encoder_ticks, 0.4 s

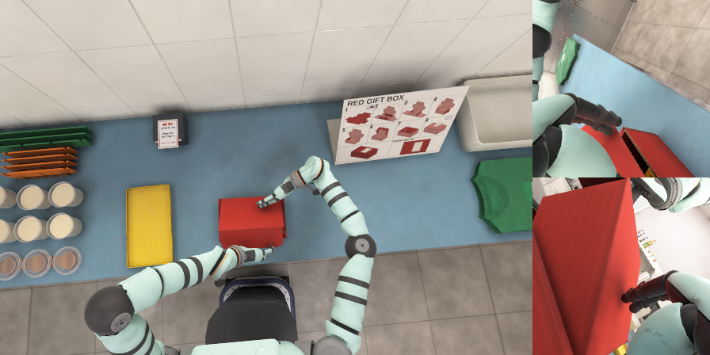R joints 88 45 -80 54 -46 100 32, 569 -84 897, -9 59 -80, -53 66 54, 81, tips 13 -10 103, 18 90 104, 3 90 105. L joints 155 40 -131 128 -23 -1 131, 393 -29 948, 26 -1 -96, 6 100 1, 81, tips 13 10 103, 18 -89 104, 3 -90 105. Torso joints 166. Base. Camera 405 -71 1990, 21 0 -98, -4 -100 0
3055,2561,1137,2663,1528,3188,2415,81,13,-10,103,18,90,104,3,90,105,3815,2507,552,3502,1785,2034,3536,81,13,10,103,18,-89,104,3,-90,105,166,0,0,2048

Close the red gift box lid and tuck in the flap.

3037,2592,1156,2731,1562,3095,2477,81,13,-10,103,18,89,104,3,90,105,3755,2495,555,3470,1777,2018,3514,81,13,10,103,18,-88,104,3,-90,105,166,0,0,2048
